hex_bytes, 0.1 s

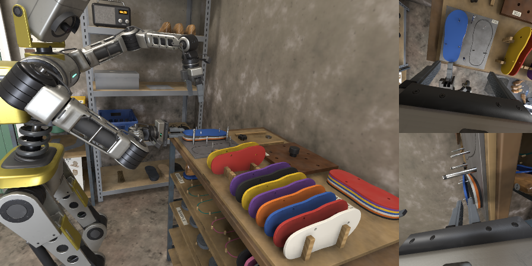R -60 378 1019, 88 7 47, -6 100 -3, 13. L -4 198 980, 19 98 8, 38 0 -93, 110. Base. Camera 439, 2 35 94, 100 -7 0

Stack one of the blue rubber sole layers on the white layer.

87F80A7A97F780F739D6C800800800800800800000800800800
